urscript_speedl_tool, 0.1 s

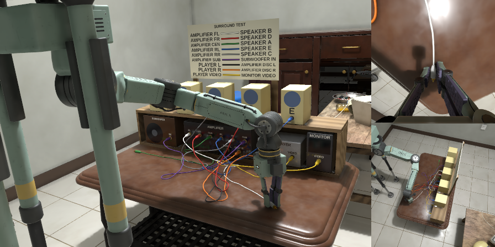R 227 543 939, 1 100 -4, 95 0 31, 15. Base. Camera 562, -2 28 96, 100 8 0

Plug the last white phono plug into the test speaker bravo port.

speedl(in_tool([0.000, 0.000, 0.000, 0.00, 0.00, 0.00]), a=5)
rq_move(255)
set_base([0.000, 0.000, 0.00])
